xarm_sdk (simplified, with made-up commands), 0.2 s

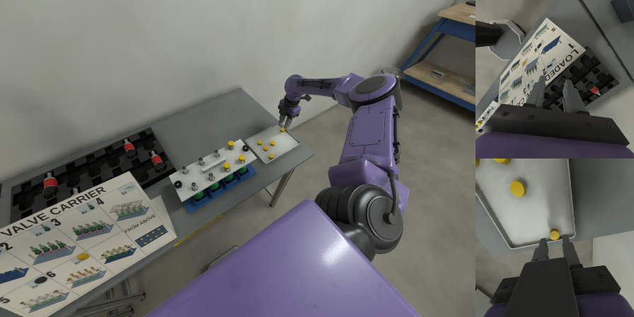R 508 -580 59, 1 0 -100, 100 -3 1, 31. L 461 420 330, 0 0 -100, 83 56 0, 36. Base. Head -33 56. Camera 110 -39 668, 47 -30 -83, -54 -84 0
right.set_servo_cartesian([507.7, -579.6, 59.4, 179.6, -0.2, 88.6])
right.set_gripper_position(276)
left.set_servo_cartesian([461.2, 420.5, 329.7, -179.9, 0.0, 124.3])
left.set_gripper_position(327)
base.move(0.0, 0.0, 0.0)
head.move(-32.9, 56.0)

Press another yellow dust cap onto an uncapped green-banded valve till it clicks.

right.set_servo_cartesian([506.4, -580.0, 43.3, 179.6, -0.2, 88.6])
right.set_gripper_position(250)
left.set_servo_cartesian([461.0, 420.6, 329.8, -179.9, 0.0, 124.3])
